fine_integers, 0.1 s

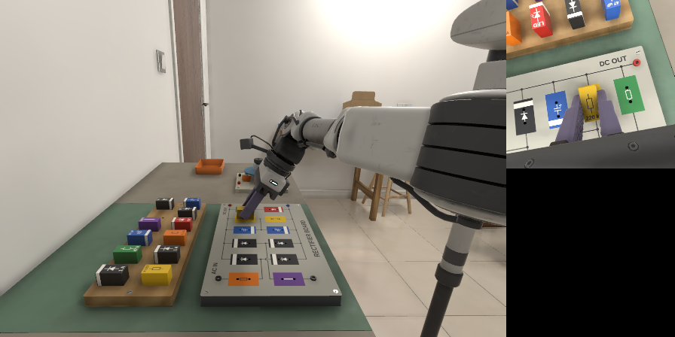R 685 -121 41, 53 -1 -85, -2 -100 0, 19. Base. Camera 690 415 307, -4 -96 -29, -100 3 1
68505,-12135,4121,30149,-279,8575,1856,0,0,0

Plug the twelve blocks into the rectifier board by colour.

68443,-12107,1941,30290,-283,8097,21,-16,22,0
